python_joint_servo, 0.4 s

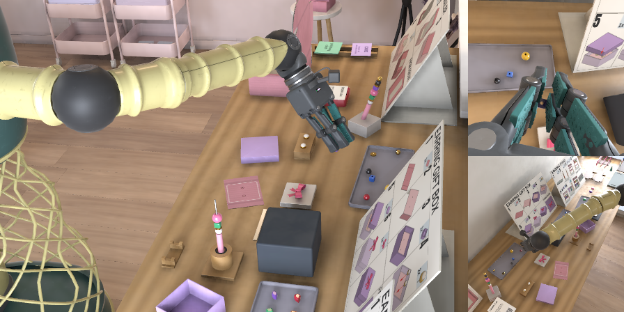R joints 95 21 76 80 59 78 93, 975 -52 140, 55 -27 -79, -45 -89 -1, 12. Torso joints 603. Camera 1054 -1343 945, -20 82 -54, 98 19 -8
arm.servo_j([1.664, 0.358, 1.331, 1.395, 1.022, 1.367, 1.625])
arm.gripper.move(0.012)
torso.move(0.603)

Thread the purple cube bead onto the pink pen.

arm.servo_j([1.724, 0.577, 1.318, 1.656, 1.024, 1.319, 1.537])
arm.gripper.move(0.008)
